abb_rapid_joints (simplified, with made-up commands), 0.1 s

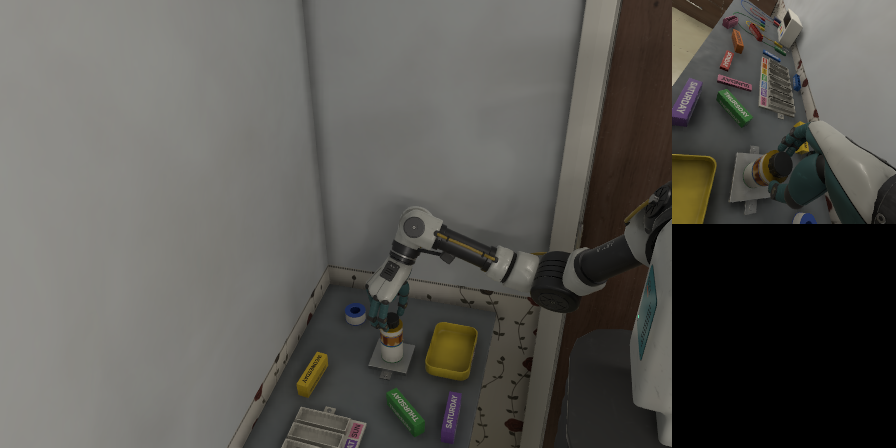R joints 26 23 83 54 -91 -59, 508 -295 927, 0 -1 -100, 47 88 -1, 43, tips 15 18 124, 24 76 125, 6 76 125, -10 41 62, -21 39 56. Torso joints 453. Base. Camera 232 737 1932, 29 -77 -57, -95 -31 -7
MoveAbsJ [25.7,22.8,82.9,54.0,-91.4,-59.0], v10, fine, tool0;
g_MoveTo 43.4;
Set_thumb [14.6,17.5,124.0];
Set_index [23.6,75.7,125.4];
Set_middle [5.8,76.2,125.0];
Set_ring [-9.6,40.7,62.0];
Set_little [-21.3,39.2,56.0];
Set_torso [452.6];
Set_base [0.0,0.0,0.0];

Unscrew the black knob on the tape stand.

MoveAbsJ [16.3,20.5,95.6,38.4,-78.9,-28.0], v800, fine, tool0;
g_MoveTo 42.6;
Set_thumb [14.8,17.7,124.0];
Set_index [23.5,75.3,125.4];
Set_middle [6.0,75.8,125.0];
Set_ring [-9.7,40.3,64.8];
Set_little [-21.4,39.1,58.2];
Set_base [-0.1,0.0,0.0];
